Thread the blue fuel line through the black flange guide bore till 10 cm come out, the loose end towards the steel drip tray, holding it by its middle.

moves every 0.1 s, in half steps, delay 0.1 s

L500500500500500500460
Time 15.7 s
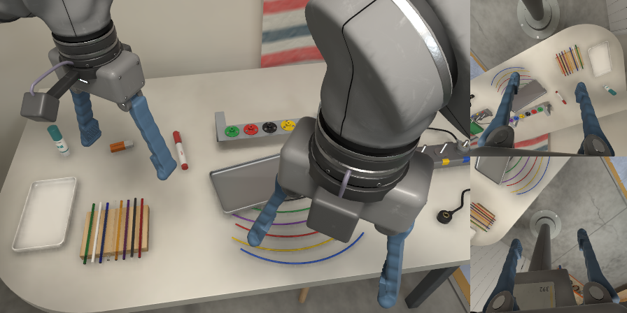C548 R521591290500600500589500454124e593546253 L460598335500600500411500546124e382557355

L512506500500494500460
L531518499500488500460
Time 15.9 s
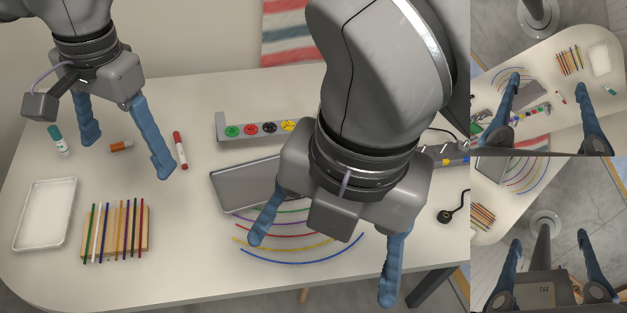C548 R521591290500600500589500454124e593546253 L460598335500600500411500546124e382557355

L561534498500476500460
L589548497500464500460
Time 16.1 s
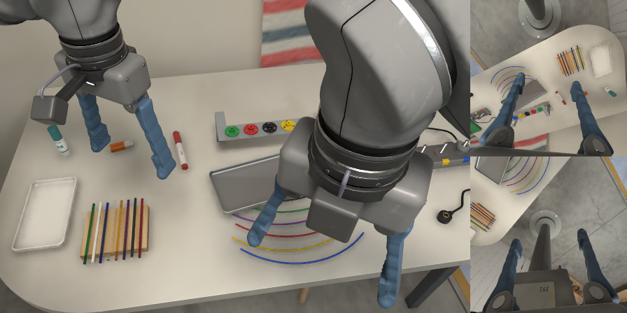C548 R521591290500600500589500454124e593546253 L462600335500600500409500542089e383557356

L605558496500454500460
L612564496500450500460
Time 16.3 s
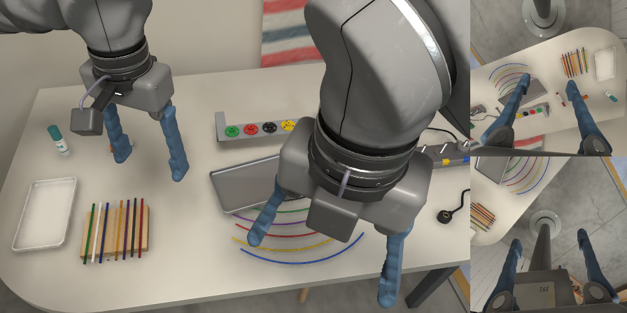C548 R521591290500600500589500454124e593546253 L469604335500600500406500533073e390559358

L611564494502448499460
L609564495501448497472
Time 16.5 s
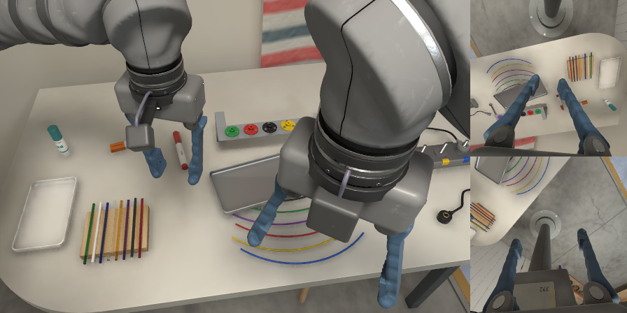C548 R521591290500600500589500454124e593546253 L478609335499600500402499519037e399562360

L604564494501448497500e601556508
L600564496501448497500e595558502
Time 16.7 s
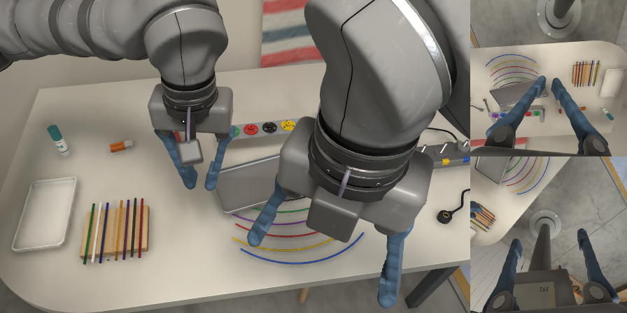C548 R521591290500600500589500454124e593546253 L487614334499600500400499505014e409565361

L596562497501448497500e592558497
L592560497501448497500
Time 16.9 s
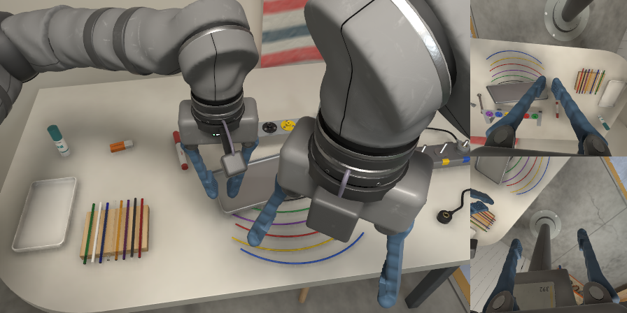C548 R521591290500600500589500454124e593546253 L495619334499600500400499490014e417569362

L586560496501448497500
L583560496502448499500
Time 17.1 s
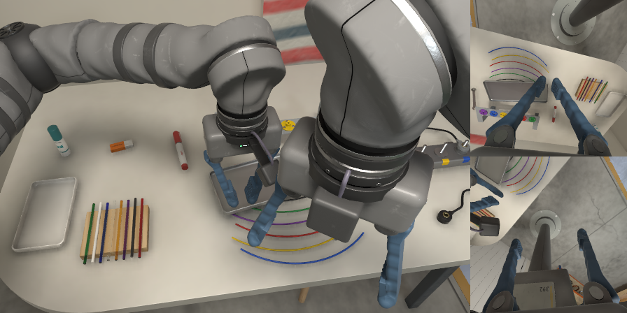C548 R521591290500600500589500454124e593546253 L502624334499600499403499476014e424574361

L579560496502448499500
L575558498502450499500
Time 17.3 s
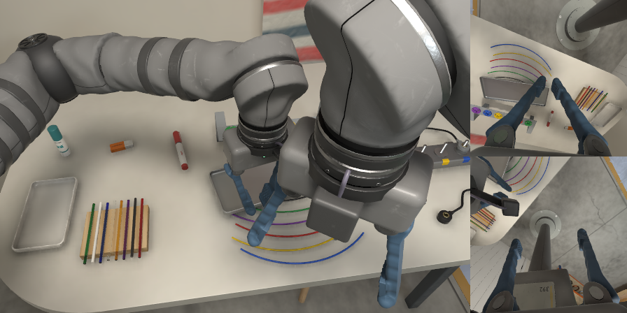C548 R521591290500600500589500454124e593546253 L509629333499600500408499462014e430578360

L571558499501450497500
L567556499501450497500
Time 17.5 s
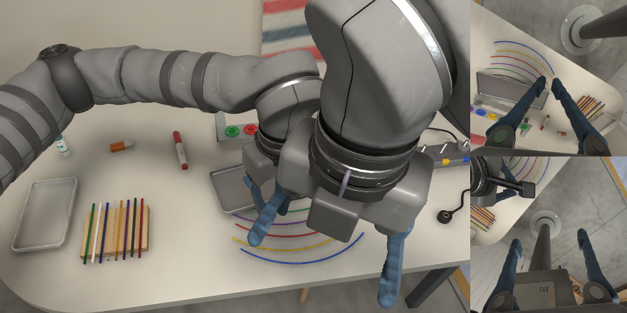C548 R521591290500600500589500454124e593546253 L515634333499600500414499449014e436581359

L563556497502448499500
L558554498502448499500
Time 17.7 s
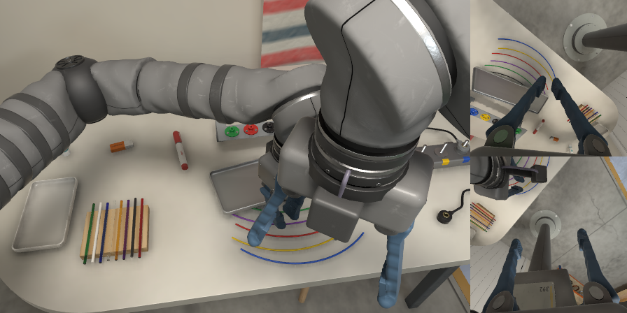C548 R521591290500600500589500454124e593546253 L521638333499600499422499438014e441585357

L554554498502448499500e542536477
L549554499502448499500e538532478
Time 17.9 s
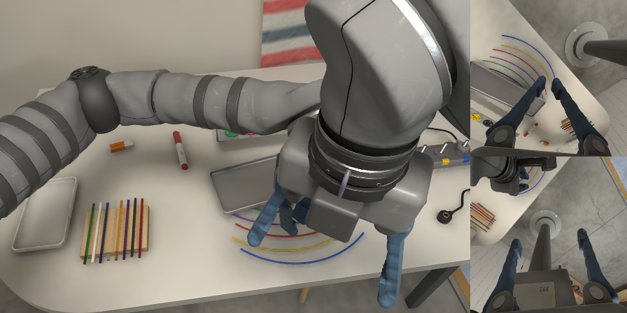C548 R521591290500600500589500454124e593546253 L525643333499600500432499427014e445588355

L545552499502450499500e533522481
L542552499502450499500e530524480
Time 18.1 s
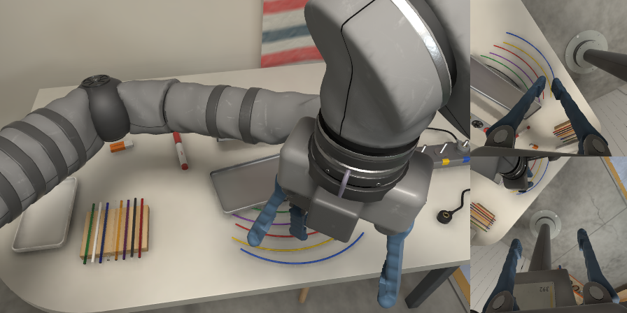C548 R521591290500600500589500454124e593546253 L529647333499600500443499418014e448591353

L538550499501450497500e527520482
L532550498501448497500e523520485
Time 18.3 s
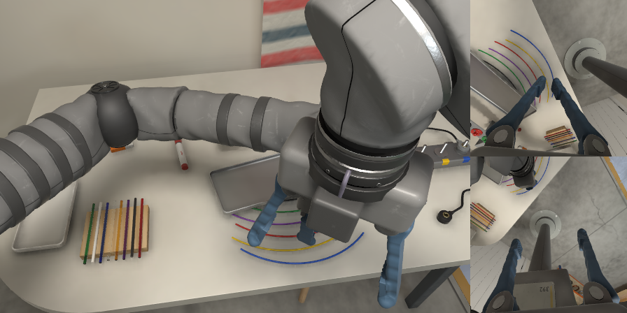C548 R521591290500600500589500454124e593546253 L533651333499600500455500410014e451592352

L528550499501448497500
L525548498500448500500
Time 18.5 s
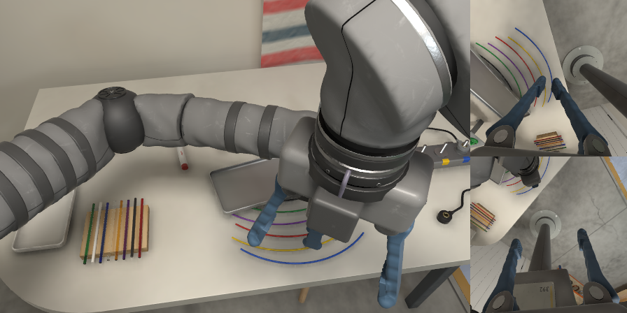C548 R521591290500600500589500454124e593546253 L535655333500600500469500405014e453594350

L521548498500448500500e516522485
L517546501500448500500e513522487
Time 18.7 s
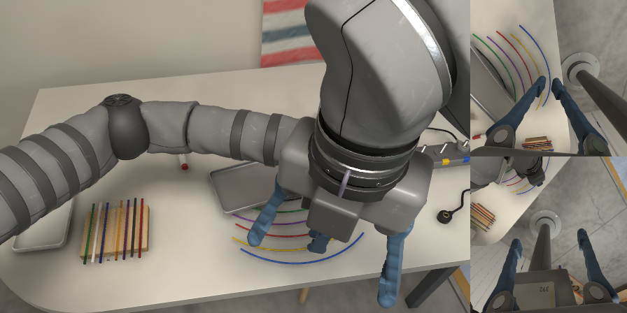C548 R521591290500600500589500454124e593546253 L538660332499600500487499401014e456597348

L512542500502452499500e508518490
L509538499502458499500e504514492
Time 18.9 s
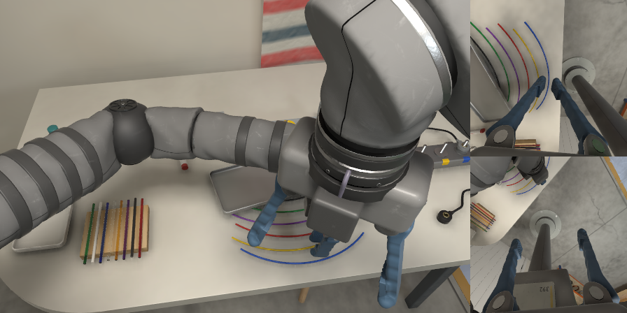C548 R521591290500600500589500454124e593546253 L539663332499600500498500400014e456598348

L506530498502466499500e502508496
L503524501500474500500
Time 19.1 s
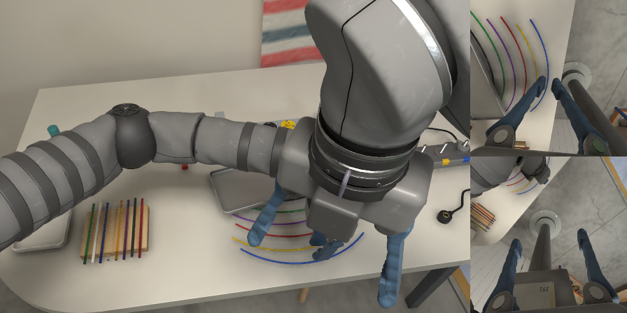C548 R521591290500600500589500454124e593546253 L539666332500600500510500400014e457599347

L503514501499482498500
L500508500
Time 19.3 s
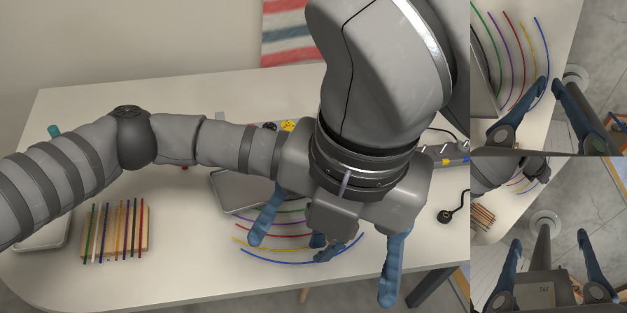C548 R521591290500600500589500454124e593546253 L539668332500600500517500401014e457600346

hold
hold
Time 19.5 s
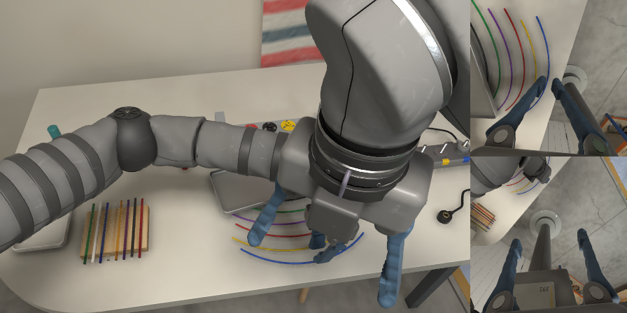C548 R521591290500600500589500454124e593546253 L540668332500600500519500402014e457601346

hold
L498520501
L496538501
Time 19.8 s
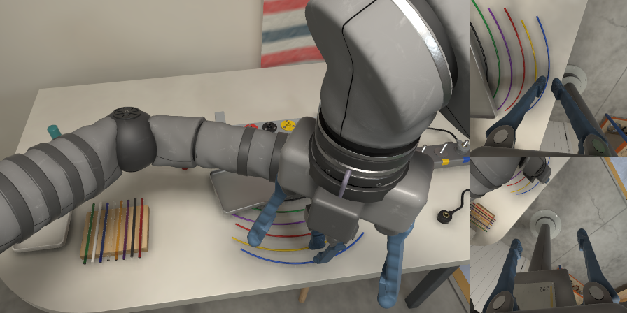C548 R521591290500600500589500454124e593546253 L539668332500600500520500402014e457601346

L494550502
L496548501
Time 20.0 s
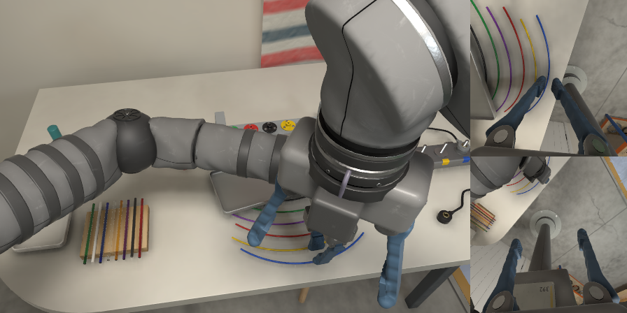C548 R521591290500600500589500454124e593546253 L539671332500600500520500402014e457602346

L498540501
L500530500
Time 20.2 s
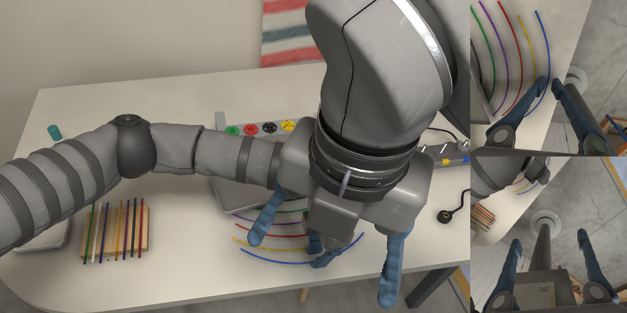C548 R521591290500600500589500454124e593546253 L539675332500600499520499402014e456604345

L500518500
hold
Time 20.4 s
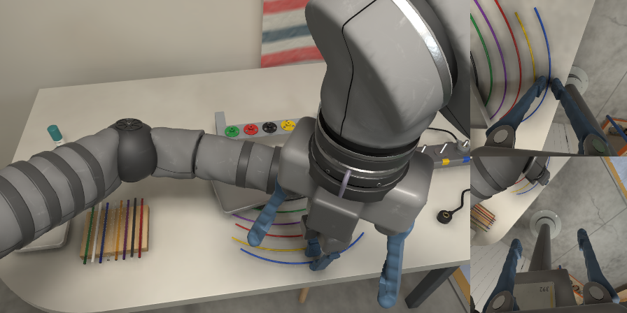C548 R521591290500600500589500454124e593546253 L539678332500600500520500402014e456606345

hold
L500506500
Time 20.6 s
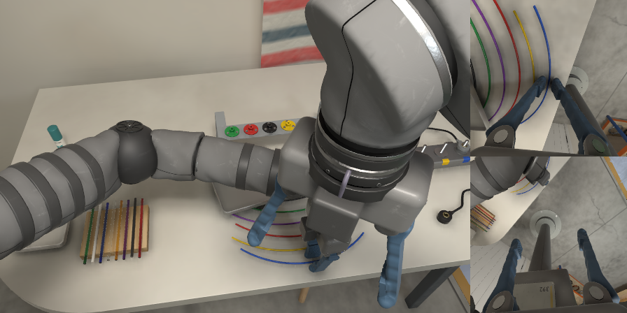C548 R521591290500600500589500454124e593546253 L539679332500600500520500402014e456606345

L500510500
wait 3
L500510500500500500493
L500508500500500500493
L500508500500500500493
hold
